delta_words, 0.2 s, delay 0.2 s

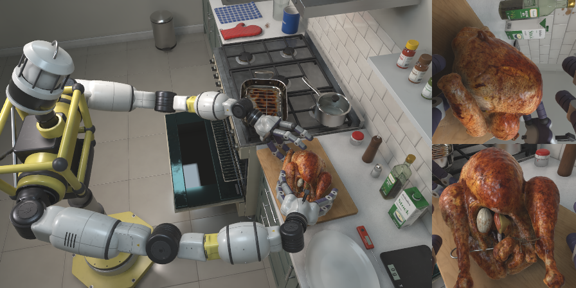R 358 1323 822, 36 38 85, 92 4 -40, 202, tips 30 -117 235, 29 117 234, -29 116 235, -29 -117 235. L 348 1307 1024, 76 29 -58, 17 -95 -25, 173, tips 29 99 234, 29 -99 234, -29 -89 236, -29 99 235. Camera 2351, -2 77 63, 100 3 0

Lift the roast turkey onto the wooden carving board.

R up 1 near 1 tipaway 0t500500500i500500501m500500500r500500500 L left 14 away 7 tipaway 1 tipleft 1 close 1t500500501i500500501m500494499r500500500
